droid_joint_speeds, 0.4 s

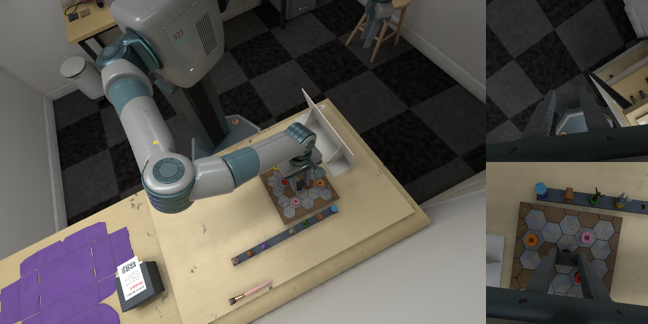R joints 96 25 -113 99 -100 71 -77, 648 -124 915, 19 -9 -98, -44 -90 0, 39. L joints 110 76 -118 103 93 -81 65, 519 537 977, 1 -1 -100, 64 -77 1, 42. Torso joints 742. Base. Camera 720 -364 1700, -34 22 -91, 77 63 -14

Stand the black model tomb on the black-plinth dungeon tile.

[-0.03, -0.01, -0.01, -0.02, -0.02, -0.02, 0.00, 0.78, 0.00, 0.00, 0.00, 0.00, 0.00, 0.00, 0.00, 0.67, 0.000, 0.000, 0.000, 0.000]
